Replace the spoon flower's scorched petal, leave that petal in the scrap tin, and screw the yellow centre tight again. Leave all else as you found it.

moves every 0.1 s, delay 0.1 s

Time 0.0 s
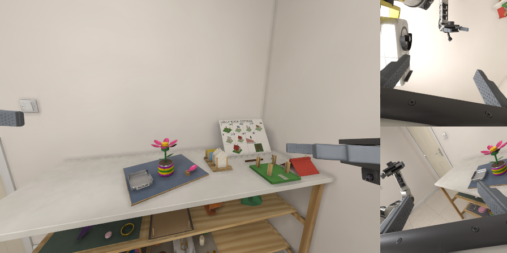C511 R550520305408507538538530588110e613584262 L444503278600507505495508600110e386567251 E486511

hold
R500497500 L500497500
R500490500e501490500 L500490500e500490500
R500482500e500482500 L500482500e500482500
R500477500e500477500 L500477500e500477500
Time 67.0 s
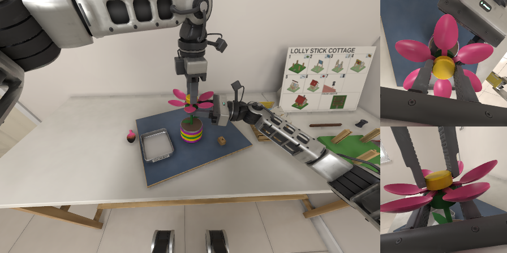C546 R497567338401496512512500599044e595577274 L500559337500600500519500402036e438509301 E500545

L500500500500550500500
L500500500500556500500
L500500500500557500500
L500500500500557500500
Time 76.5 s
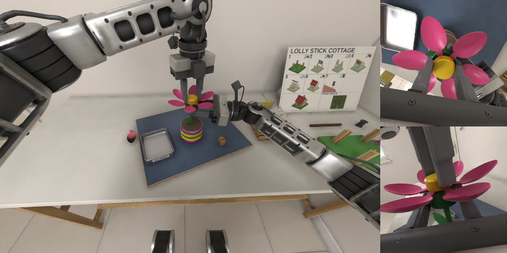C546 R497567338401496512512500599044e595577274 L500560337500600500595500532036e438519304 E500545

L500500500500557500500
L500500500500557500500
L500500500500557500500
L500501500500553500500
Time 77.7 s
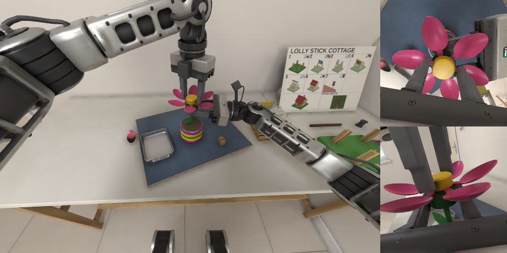C546 R497567338401496512512500599044e595577274 L500560337500600500589500453047e438521304 E500545

L500500500500443500500
L500500500500443500500
L500500500500443499500e498494499
L500500499500443499500
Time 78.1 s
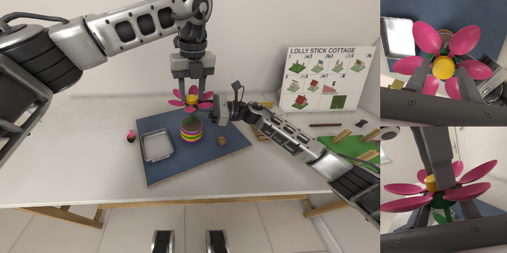C546 R497567338401496512512500599044e595577274 L500560337500600500594500534047e438520304 E500545

L500500499500443500500
L500500500500443500500
L500499501500443500500
L500499500500443499500
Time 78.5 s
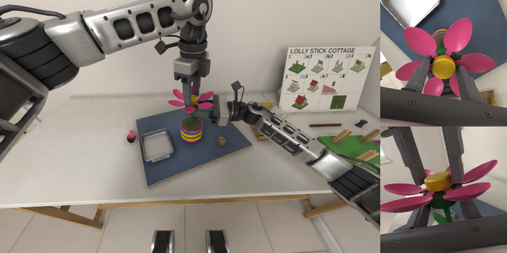C546 R497567338401496512512500599044e595577274 L500560337500600500538500593047e438518304 E500545

L500500500500443499500
L500500500500444500500
L500500500500444500500
L500500500500443500500
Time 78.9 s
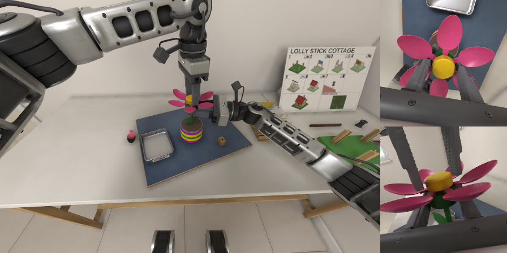C546 R497567338401496512512500599044e595577274 L501560337500600500457500590047e438517304 E500545

L499500500500443500500
L500500500500443500500
L500500500500443500500
L500500500500443500500
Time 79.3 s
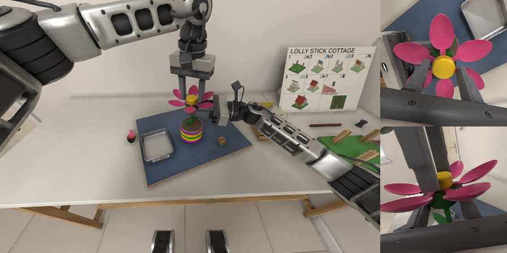C546 R497567338401496512512500599044e595577274 L500560337500600500404500529047e438515303 E500545

L500499500500443500500
L500499500500443499500
L500500500500444499500
L500500500500444500500
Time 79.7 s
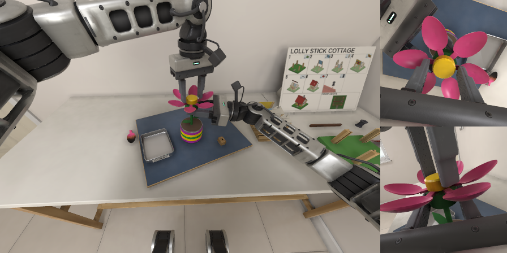C546 R497567338401496512512500599044e595577274 L500560337500600500414500449047e437513303 E500545

L500500500500443500500e500491497
L500500499500443500500
L500500500500443500500
L500499500500447500500
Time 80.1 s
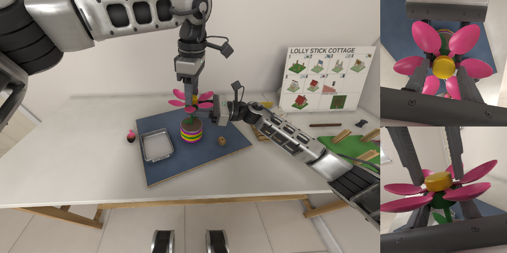C546 R497567338401496512512500599044e595577274 L500560337500600500480500402047e437510302 E500545

L500500500500466500500
hold
hold
L500499500500500500500
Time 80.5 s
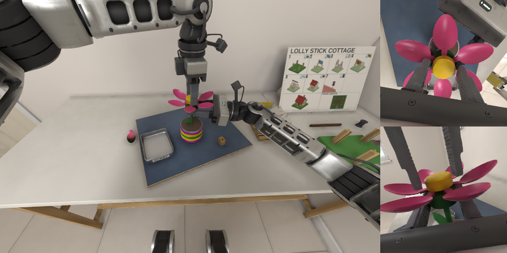C546 R497567338401496512512500599044e595577274 L500560337500600500521500402047e438509301 E500545

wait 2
L500500500500500500460
L500500500500500500460
L500500500500500500461
hold
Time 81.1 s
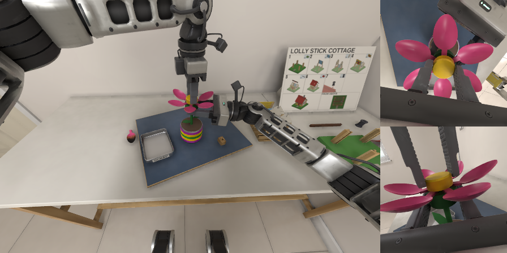C546 R497567338401496512512500599044e595577274 L500559337500600500521500402036e438509301 E500545

L500500500500504500500
L500500500500524500500
L500500500500544500500
L500500500500554500500
